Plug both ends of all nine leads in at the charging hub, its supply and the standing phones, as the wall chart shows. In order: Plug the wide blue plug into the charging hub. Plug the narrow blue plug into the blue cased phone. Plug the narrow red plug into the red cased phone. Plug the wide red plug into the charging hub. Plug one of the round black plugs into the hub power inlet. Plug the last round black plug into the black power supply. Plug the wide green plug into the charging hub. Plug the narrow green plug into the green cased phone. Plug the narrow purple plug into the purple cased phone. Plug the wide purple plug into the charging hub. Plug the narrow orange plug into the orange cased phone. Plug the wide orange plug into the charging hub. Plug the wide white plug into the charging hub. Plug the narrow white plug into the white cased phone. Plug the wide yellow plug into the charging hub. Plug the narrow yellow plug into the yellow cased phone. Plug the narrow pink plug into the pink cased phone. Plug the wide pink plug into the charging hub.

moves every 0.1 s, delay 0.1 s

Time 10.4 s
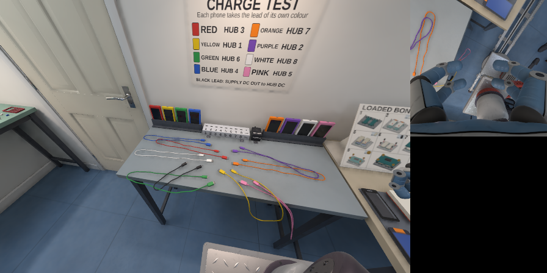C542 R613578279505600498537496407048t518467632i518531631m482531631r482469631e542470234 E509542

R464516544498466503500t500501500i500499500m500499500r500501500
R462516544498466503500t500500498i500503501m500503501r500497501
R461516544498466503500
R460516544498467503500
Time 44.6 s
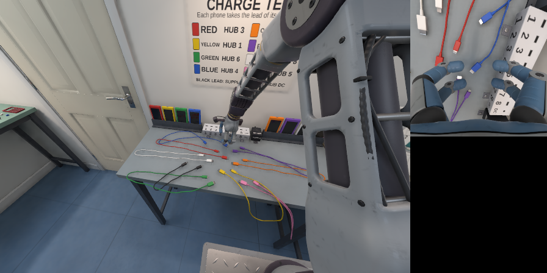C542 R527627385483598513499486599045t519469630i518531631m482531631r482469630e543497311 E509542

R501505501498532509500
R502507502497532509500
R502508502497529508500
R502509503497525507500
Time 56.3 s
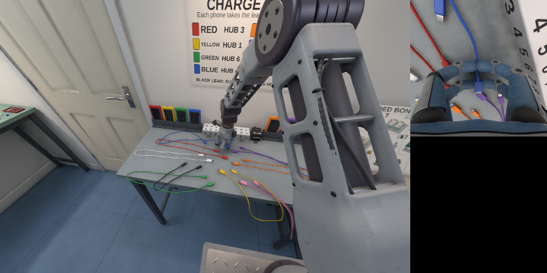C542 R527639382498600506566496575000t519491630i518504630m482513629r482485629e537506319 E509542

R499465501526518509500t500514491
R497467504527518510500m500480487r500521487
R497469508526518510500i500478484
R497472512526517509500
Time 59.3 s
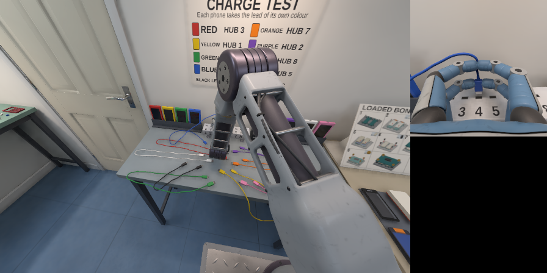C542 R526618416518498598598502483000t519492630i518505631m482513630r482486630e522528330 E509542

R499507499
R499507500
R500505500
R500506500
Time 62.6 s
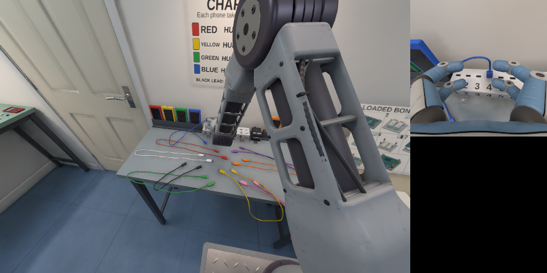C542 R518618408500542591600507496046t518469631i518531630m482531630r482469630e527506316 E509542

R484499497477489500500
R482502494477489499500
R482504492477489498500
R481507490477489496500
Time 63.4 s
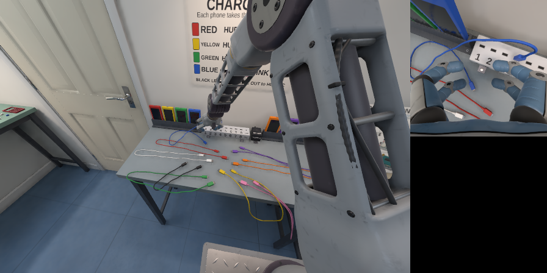C542 R503623400487590541597503525046t518469631i518531630m482531630r482469630e529499311 E509542

R487517488476489488500
R489517491478491488500
R493514494481493489500
R496512497486495491500
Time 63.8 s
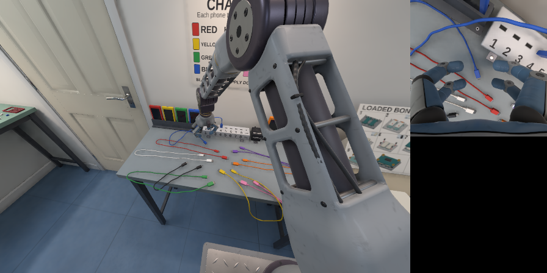C542 R499629395497599514593497536046t518469631i518531630m482531630r482469630e524507316 E509542

R498509498490496494500
R499506499495498497500
R499504500
R500502500
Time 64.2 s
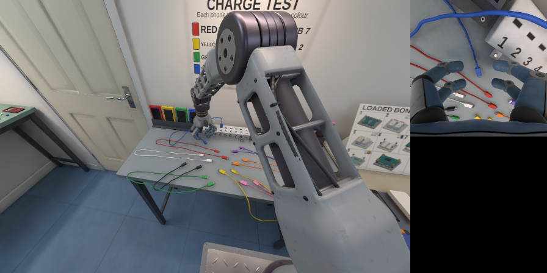C542 R499633394504600502591495541046t518469631i518531630m482531630r482469630e521514321 E509542

R500502500
R500501500
hold
hold
R500500499504497503500i500498500m500499500r500501500
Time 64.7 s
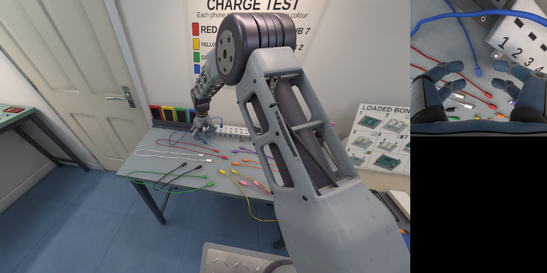C542 R498633394504600502591495541046t518469631i518531630m482531630r482469630e520515321 E509542

R500500499508494506500t500504500i500495500m500495500r500505500
R501500498510493507500t500508500i500492500m500492500r500508500
R501502499509494507500t500510500i500489500m500489500r500511500
R500503498508494506500t500511500i500493500m500490500r500510500
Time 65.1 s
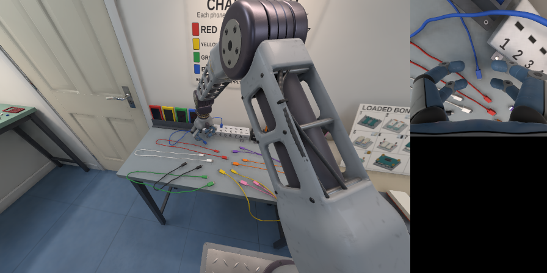C542 R498633394498599511589497546039t518472631i518527630m482528630r482472630e522511319 E509542

R500504499507494506500t500501499i500495498m500496498r500504498
R499507498508494507500t500495500i500499500m500500501r500500501
R500509499508494507500t500497500i500497500m500498500r500502500
R500510499507495505500t500503500m500497501
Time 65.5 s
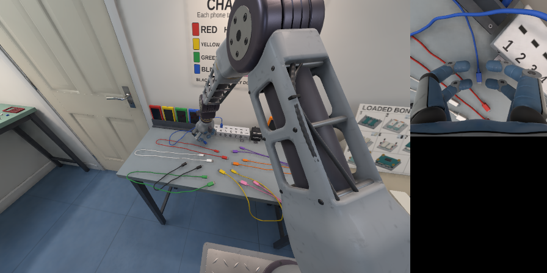C542 R498636394486596522584500554027t518476630i518520630m482520630r482480630e526507317 E509542

R501511500504497503500t500506500r500503500
R500510499t500504499i500496499m500496499r500504499
R500509500t500508496i500488494m500488494r500512494
R500507500t500502500i500500501m500500501r500500501
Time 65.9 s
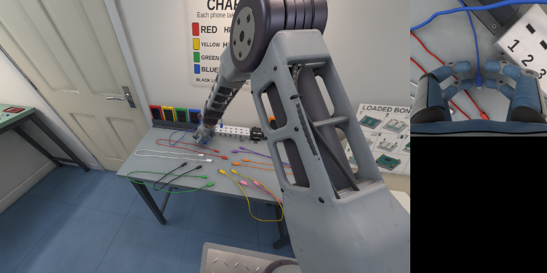C542 R498639394482595526582500557020t518481630i518517630m482517630r482483630e526508318 E509542

R500507500t500503499i500496498m500495498r500505498
Rt500498502i500507503m500506503r500494503
R500503500r500496502
Rr500495502
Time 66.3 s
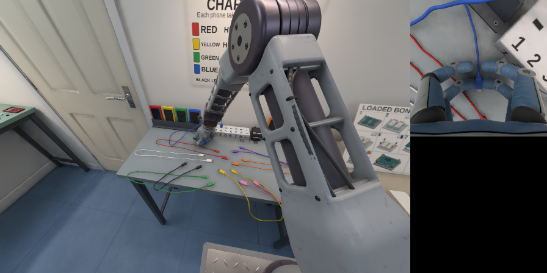C542 R498642394482595526582500557012t518485629i518513628m482513629r482487629e526510319 E509542

Rt500499501i500502501m500504502r500496502
Rm500504502
Rr500496502
Rm500504502
Rt500505500i500497500m500498501r500502501
Rt500506500i500495500m500496501r500504501
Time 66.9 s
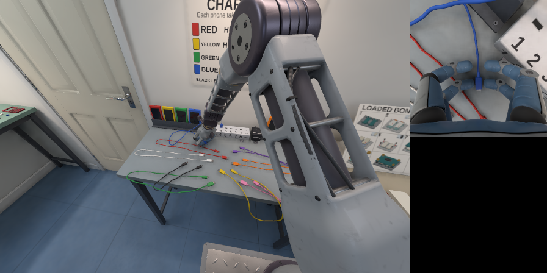C542 R498642394482595526582500557019t518483631i518517630m482517630r482484630e526510320 E509542

hold
Rt500504500i500495500m500496501r500504501
Rt500503500i500495500m500496501r500504501
Rt500503500m500501500r500499500
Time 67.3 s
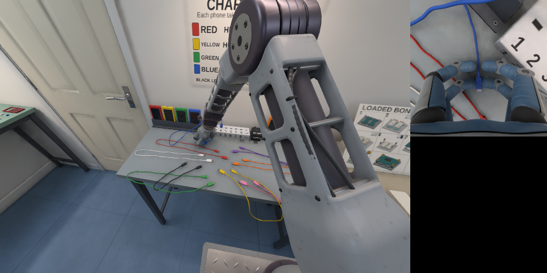C542 R498642394482595526582500557007t518489631i518512630m482513630r482487630e526510320 E509542

Rt500503500i500495500m500501500r500499500
Rt500504500i500495500
Rt500504500i500495500m500501501r500499501
Rt500499500i500499500
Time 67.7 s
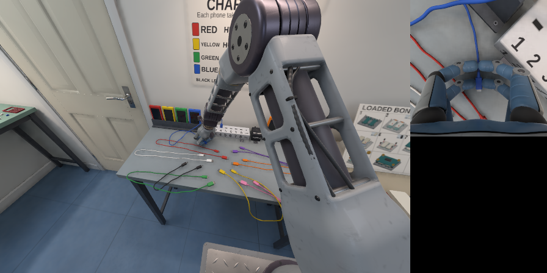C542 R498642394482595526582500557000t518493631i518507631m482513630r482487630e526510320 E509542

Rt500500498i500498498m500498499r500502499
Rt500500498
Rt500503498i500495497m500495499r500505499
Rm500495499r500505499
Rt500502499i500498499m500497500r500503500
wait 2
R502501498
R505500496
R510499493
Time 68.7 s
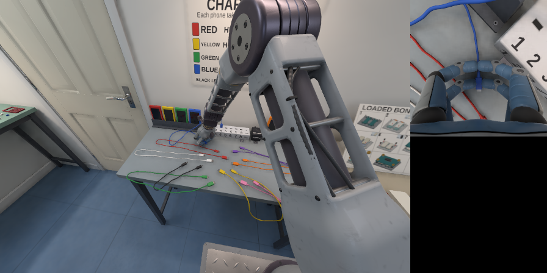C542 R498642394482595526582500557000t518493630i518506630m482512630r482488630e526510319 E509542

R513499492
R515499490
R515499491
R512500492
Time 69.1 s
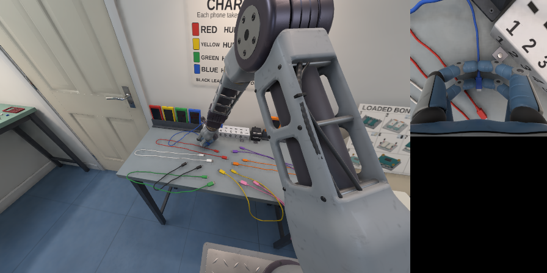C542 R503641390482595526582500557000t518493630i518506630m482513630r482487630e529507318 E509542

R508501495
R505501497
hold
hold
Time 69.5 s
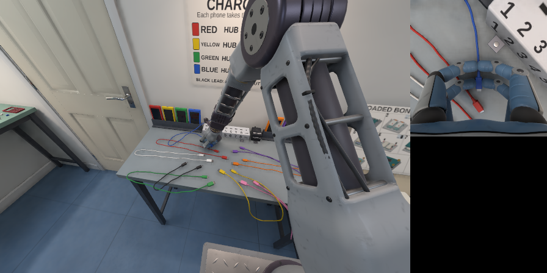C542 R507641388482595526582500557000t518493630i518506630m482513630r482487630e531506317 E509542

hold
Rt500499500i500501500m500499499r500501499
Rt500490502i500511501m500507500r500493500
Rt500480501i500521501m500515500r500485500
Rt500478502i500523501m500517501r500483501
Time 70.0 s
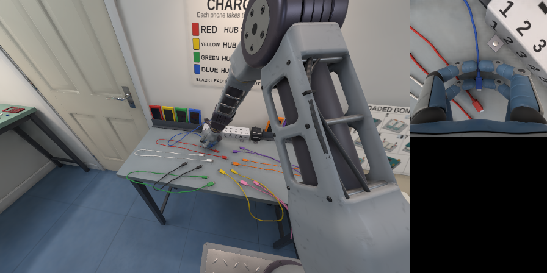C542 R507641388482595526582500557006t518488631i518510630m482515630r482485630e531506317 E509542

Ri500517500m500513500r500487500
Rm500507500r500493500
R500499500
R500498500
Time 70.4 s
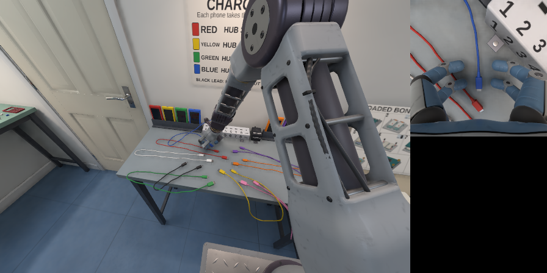C542 R507641388482595526582500557045t518469632i518530631m482530630r482470630e531506317 E509542

R500495500t500500498
R500491500
R499489501498500499500
R499490501494500496500
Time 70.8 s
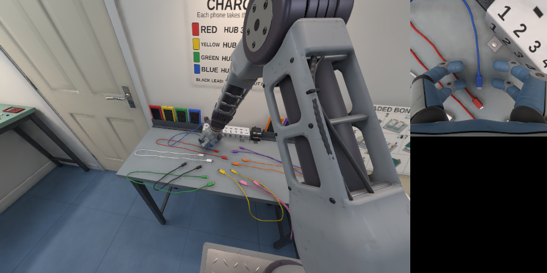C542 R507639388482595526582500557046t518469631i518531631m482531630r482470630e531505316 E509542

R498492502489500493500
R499491502485500489500
R499491503484500488500
R499492502487500490500
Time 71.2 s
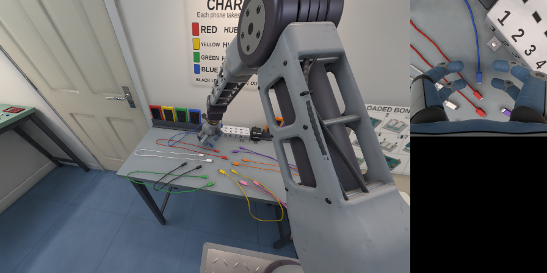C542 R506635388492599511582500557046t518469630i518531631m482531630r482470630e529506317 E509542

R500495501491501493500
hold
hold
hold
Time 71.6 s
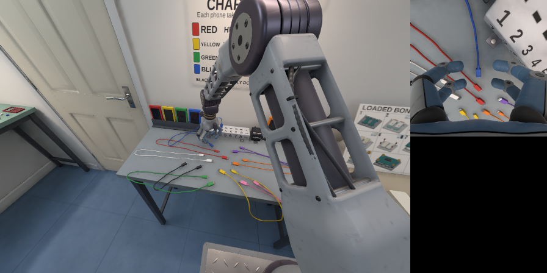C542 R507633388500600500582500557046t518469630i518531631m482531630r482470630e526510319 E509542

R499507500t500501500i500498500m500498500r500502500
R500513500t500504500i500495500m500495500r500505500
R500516500
R500514500t500506500i500495500m500495500r500505500
R500515500i500495500m500495500r500505500
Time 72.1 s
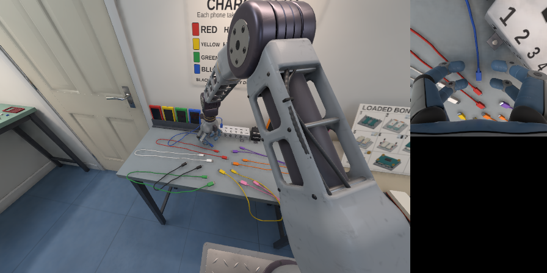C542 R507637389500600500582500557040t518472630i518527631m482527630r482473630e526512321 E509542

R500514500i500495500m500495500r500505500
R501511500t500502500i500495500m500495500r500505500
R500508500t500503500i500495500m500495500r500505500
R500506500t500503500i500495500m500495500r500505500
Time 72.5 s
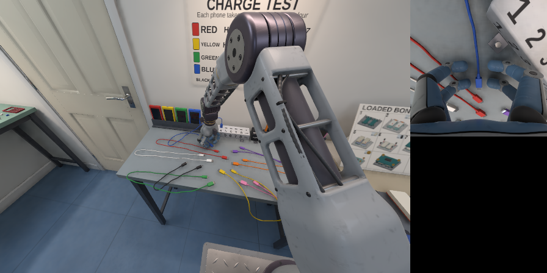C542 R507643388500600500582500557030t518476630i518522631m482522630r482478630e525515323 E509542

Rt500504500i500495500m500495500r500505500
R500504500t500504501i500495501m500496501r500504501
Rt500504501i500496501m500496501r500504501
Rt500504501i500496501m500496501r500504501
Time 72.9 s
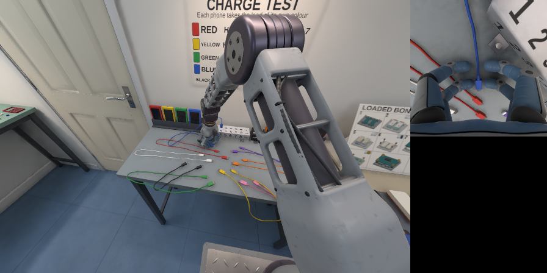C542 R507643389500600500582500557020t518480630i518516630m482516630r482484630e525515323 E509542

Rt500504500i500495500m500495500r500504500
Rt500504500i500495500m500495500r500505500
Rt500504500i500495500m500500501r500500501
Rt500504500i500495500m500501500
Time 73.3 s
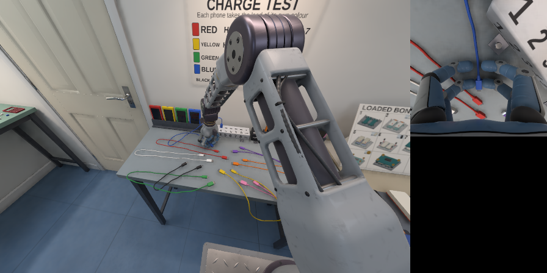C542 R507643389500600500582500557011t518485630i518511630m482513630r482487630e525515323 E509542

Rt500504500i500495500r500499500
Rt500504500i500495500
Rt500504501i500496501
Ri500496501
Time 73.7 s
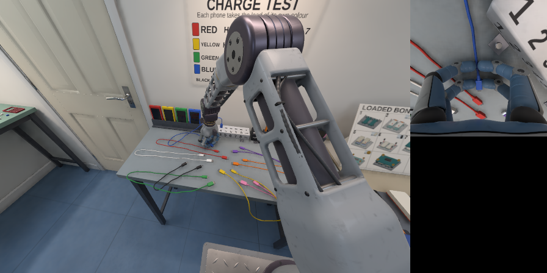C542 R507643389500600500582500557001t518489630i518506630m482513630r482487630e525515323 E509542

Rt500504501i500495501
Rt500500499i500498499m500499500r500501500
Rt500506496i500490493m500490495r500510495
Rt500512491i500482486m500482489r500518489
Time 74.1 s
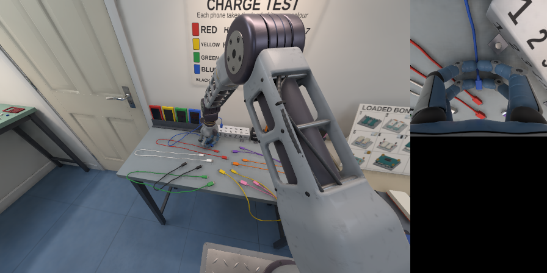C542 R507643389500600501582500557000t518490631i518505631m482514630r482486630e525515323 E509542

R500504499t500515490i500479484m500479486r500521486
R500504499499499500500m500480487r500520487
Rt500514491
hold
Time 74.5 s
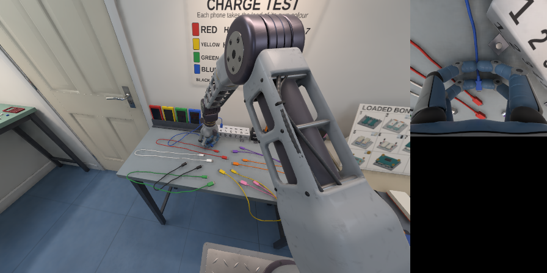C542 R507644389500600501582500557000t519491630i518505630m482512629r482488629e525515323 E509542

hold
R500493500502501501500
R498481502505502503500
R496469506513506507500
R494465510520510511500i500478484r500521487
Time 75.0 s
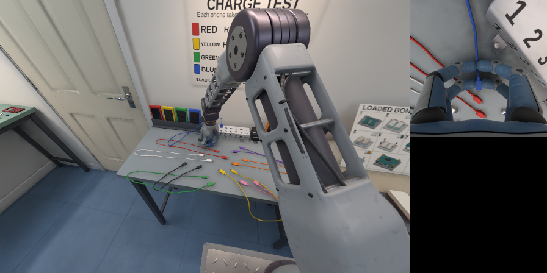C542 R506640389498600504583500556000t519491630i518505630m482511629r482488629e526512321 E509542

R492461512524512513500
R489461516525512512500t500514490
R486460519526511511500
R484460521527511510500
